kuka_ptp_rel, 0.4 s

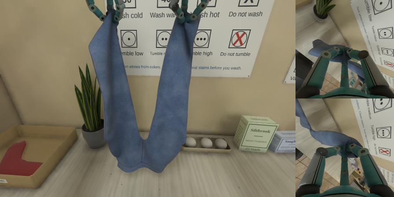R joints 148 3 -104 40 -109 120 -129, 557 -67 1531, 61 0 -79, 44 -83 34, 2, tips 0 -12 145, 9 2 147, -6 3 147. L joints 145 14 -93 50 -123 127 -9, 555 142 1531, 61 0 -79, 79 0 61, 1, tips 0 5 146, 5 -6 147, -11 -7 143. Torso joints 408. Base. Head 4 24. Camera 124 7 1477, 91 6 -41, 7 -100 0

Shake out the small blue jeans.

R: PTP_REL {A1 -0.40, A2 -0.43, A3 -0.19, A4 -1.05, A5 -0.01, A6 -0.03, A7 -0.62}
R: GRIP(38.8)
L: PTP_REL {A1 -0.32, A2 -0.49, A3 -0.15, A4 -1.05, A5 0.02, A6 -0.20, A7 -0.48}
L: GRIP(36.0)
SET_base({forward -0.3, left 0.0, turn_left 0.00})
